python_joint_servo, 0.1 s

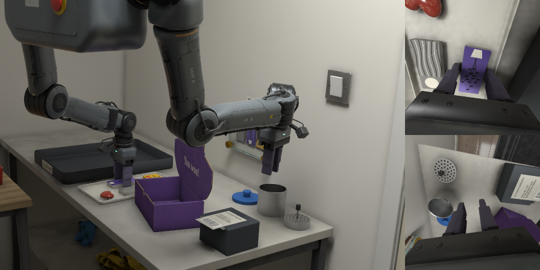R joints 16 -9 14 83 -45 -102 -62, 507 -203 183, 0 7 -100, -100 -9 0, 28. L joints 6 5 11 69 -12 -75 -14, 443 341 20, 1 0 -100, 25 97 0, 54. Torso joints 778. Base. Camera -784 -1025 654, 74 62 -25, 65 -76 5
right.servo_j([0.286, -0.153, 0.244, 1.454, -0.777, -1.775, -1.088])
right.gripper.move(0.028)
left.servo_j([0.105, 0.080, 0.201, 1.204, -0.217, -1.309, -0.246])
left.gripper.move(0.054)
torso.move(0.778)
base.move(0.000, 0.000, 0.000)

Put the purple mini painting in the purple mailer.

left.servo_j([0.105, 0.080, 0.201, 1.204, -0.218, -1.310, -0.246])
left.gripper.move(0.042)
